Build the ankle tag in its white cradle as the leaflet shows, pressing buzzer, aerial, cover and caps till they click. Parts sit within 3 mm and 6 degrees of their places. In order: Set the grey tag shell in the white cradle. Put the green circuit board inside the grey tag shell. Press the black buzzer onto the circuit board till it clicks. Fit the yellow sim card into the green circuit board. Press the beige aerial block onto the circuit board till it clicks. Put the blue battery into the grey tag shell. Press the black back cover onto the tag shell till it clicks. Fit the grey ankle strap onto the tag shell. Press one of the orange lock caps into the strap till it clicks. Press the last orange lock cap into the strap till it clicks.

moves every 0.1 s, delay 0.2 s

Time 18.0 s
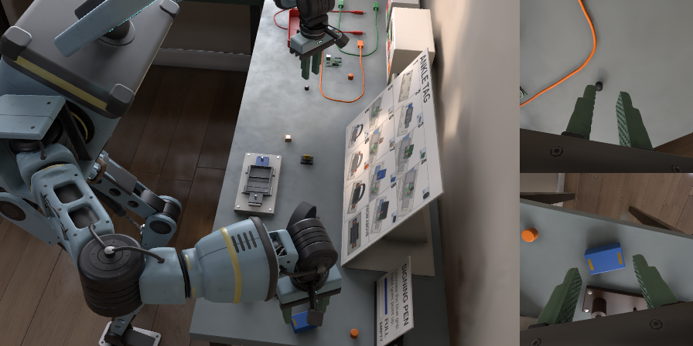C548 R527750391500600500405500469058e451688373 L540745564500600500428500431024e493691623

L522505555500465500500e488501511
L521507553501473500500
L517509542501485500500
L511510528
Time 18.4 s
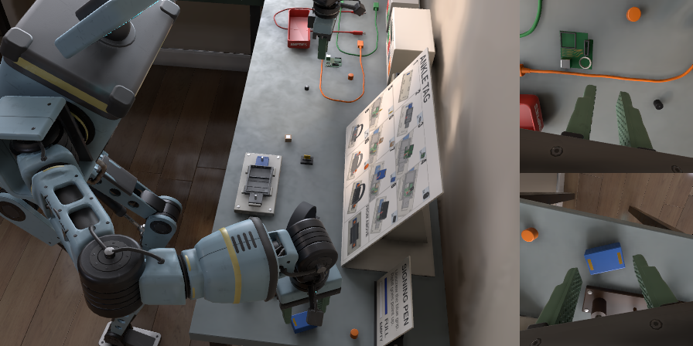C548 R527750391500600500405500469058e451688373 L550747588499600499480499402024e486691630

L506506513
hold
L500500500
hold
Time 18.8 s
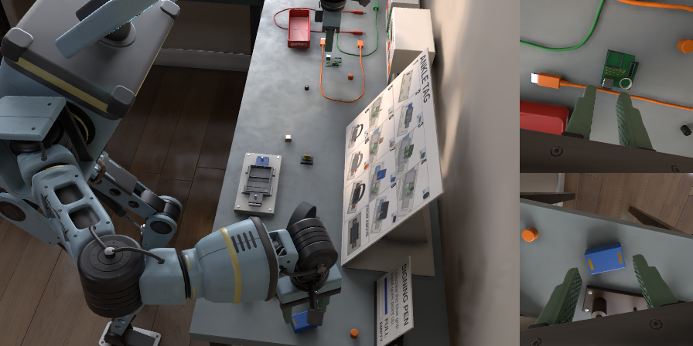C548 R527750391500600500405500469058e451688373 L555750598499600500489500401024e485693632

hold
hold
L501507498
L502515498
L502518499
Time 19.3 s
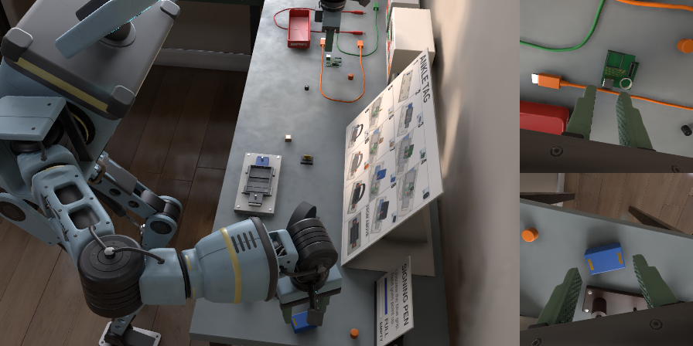C548 R527750391500600500405500469058e451688373 L555750598500600500488500401024e485693632

L501517500
L500512500
L500506500
L500503500
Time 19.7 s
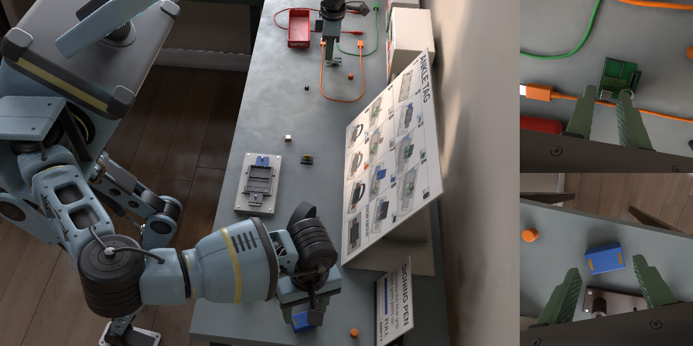C548 R527750391500600500405500469058e451688373 L555758598499600500488500401024e485695631

hold
L500500500
L500499500499499499476
hold
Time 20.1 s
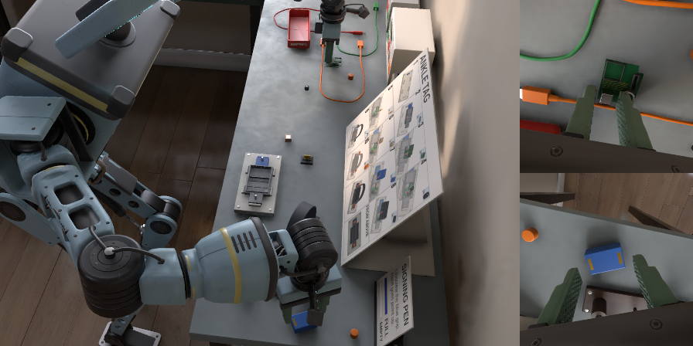C548 R527750391500600500405500469058e451688373 L555759598499600500488500401024e486696631

L500500500500500500500
hold
hold
hold
